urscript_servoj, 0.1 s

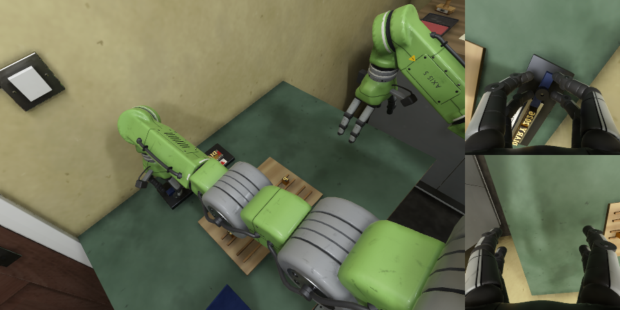R joints -2 -38 90 65 106 164 18, 421 -183 130, 0 0 -100, 0 100 0, 126, tips 18 -74 147, 18 74 147, -18 74 147, -18 -74 147. L joints 12 46 13 36 136 118 -22, 655 335 46, -3 6 -100, 86 51 1, 29, tips 19 23 147, 18 -22 146, -18 -23 147, -18 23 146. Torso joints 741. Base. Camera 160 336 703, 56 -25 -79, -57 -81 -16
servoj([-0.0408, -0.6610, 1.5786, 1.1420, 1.8526, 2.8541, 0.3226]) # right
rq_move(0) # right
set_thumb([0.018, -0.074, 0.147]) # right
set_index([0.018, 0.074, 0.147]) # right
set_middle([-0.018, 0.074, 0.147]) # right
set_ring([-0.018, -0.074, 0.147]) # right
servoj([0.2058, 0.8103, 0.2271, 0.6265, 2.3756, 2.0649, -0.3786]) # left
rq_move(196) # left
set_thumb([0.019, 0.023, 0.147]) # left
set_index([0.018, -0.022, 0.146]) # left
set_middle([-0.018, -0.023, 0.147]) # left
set_ring([-0.018, 0.023, 0.146]) # left
set_torso([0.741])
set_base([0.000, 0.000, 0.0000])

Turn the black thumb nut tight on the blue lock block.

servoj([0.2070, 0.8478, 0.1687, 0.6442, 2.3641, 2.1239, 0.1102]) # left
set_thumb([0.019, 0.022, 0.147]) # left
set_index([0.018, -0.023, 0.147]) # left
set_base([0.000, 0.000, 0.0001])
